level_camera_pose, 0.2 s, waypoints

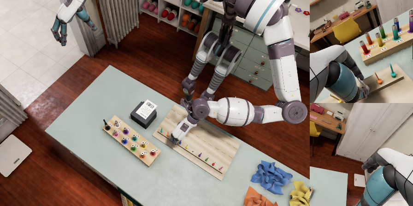R -312 656 691, 1 100 0, -83 1 -56, 119, tips 21 -13 152, 30 130 154, 6 130 155. L 128 1176 431, -13 99 2, 57 6 82, 8, tips 21 -38 153, 23 -79 155, 9 -55 93. Base. Camera 1242, 1 87 49, 100 -1 0
R422664423501600500417501444119t500500500i500500500m500500500 L532794358487599502557506582008t500500500i500500500m500500500 B500500500

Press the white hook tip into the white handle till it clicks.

L532799358486599502557506582008t500499500i500501500
